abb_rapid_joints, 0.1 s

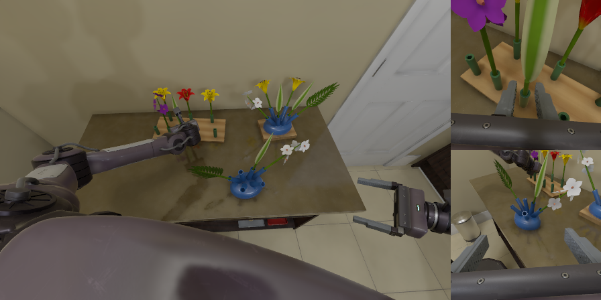R joints -21 70 10 99 -65 46 -164, 389 -288 248, 16 91 -37, 98 -17 0, 110. L joints 33 47 -67 82 12 -67 -87, 603 381 98, 59 57 -58, 70 -72 0, 26. Torso joints 867. Base. Camera 123 20 745, 53 16 -83, 29 -96 0
T_ROB_R: MoveAbsJ [-21.4,69.9,10.0,98.8,-64.9,46.2,-164.5], vmax, fine, tool0;
T_ROB_R: g_MoveTo 110.0;
T_ROB_L: MoveAbsJ [33.3,46.9,-66.8,82.4,12.1,-67.2,-87.4], vmax, fine, tool0;
T_ROB_L: g_MoveTo 25.8;
Set_torso [866.8];
Set_base [0.0,0.0,0.0];

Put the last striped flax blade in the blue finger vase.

T_ROB_R: MoveAbsJ [-21.5,69.9,10.1,98.8,-64.9,46.2,-164.5], vmax, fine, tool0;
T_ROB_L: MoveAbsJ [33.5,46.0,-66.5,79.7,11.5,-65.3,-87.2], vmax, fine, tool0;
